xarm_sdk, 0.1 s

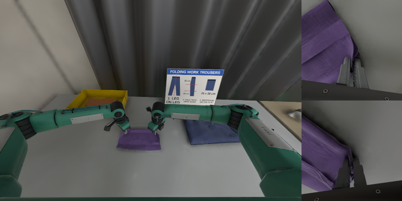R 501 -33 14, -4 4 -100, 72 -69 -5, 8. L 506 174 14, -4 -4 -100, 70 71 -5, 7. Base. Head 0 42. Camera 138 0 628, 74 0 -67, 0 -100 0
right.set_servo_cartesian([501.1, -32.8, 14.3, -176.9, -0.1, 46.0])
right.set_gripper_position(59)
left.set_servo_cartesian([505.8, 174.3, 14.2, -177.1, 0.0, 135.1])
left.set_gripper_position(56)
base.move(0.0, 0.0, 0.0)
head.move(-0.1, 42.0)

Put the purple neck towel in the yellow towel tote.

right.set_servo_cartesian([499.8, -32.4, 10.6, -177.0, 0.0, 46.1])
left.set_servo_cartesian([504.5, 174.5, 10.5, -177.0, 0.0, 135.1])
left.set_gripper_position(61)
